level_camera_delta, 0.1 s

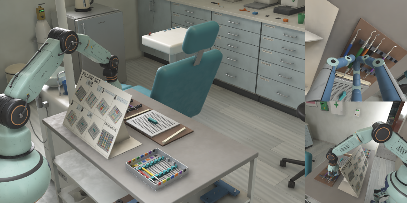R -226 966 1937, 6 100 5, 76 -8 64, 3, tips 0 -11 146, 6 6 144, -6 5 144. Base. Camera 1015, -1 44 90, 100 3 0

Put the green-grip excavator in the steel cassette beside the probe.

R500499500500500500497t500507496i496496497m505495497 B500500500
